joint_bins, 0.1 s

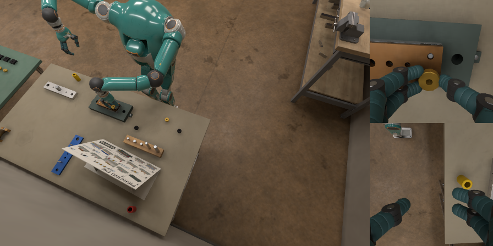R joints 69 116 -43 131 116 -87 39, 294 -372 1068, 1 0 -100, 100 0 1, 53, tips 0 -36 145, 12 34 146, -12 34 146. L joints 89 25 -58 72 -104 99 152, 525 6 941, 1 0 -100, 0 100 0, 18, tips 0 17 145, 12 -18 146, -12 -19 146. Torso joints 471. Base. Camera 879 661 1983, -36 -17 -92, -38 93 -2

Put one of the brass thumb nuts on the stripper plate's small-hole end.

128 128 128 128 128 128 128 108 128 128 128 128 128 128 128 128 128 129 130 126 129 131 125 84 6 128 128 128 128 128 128 128 128 128 128 128 128 128
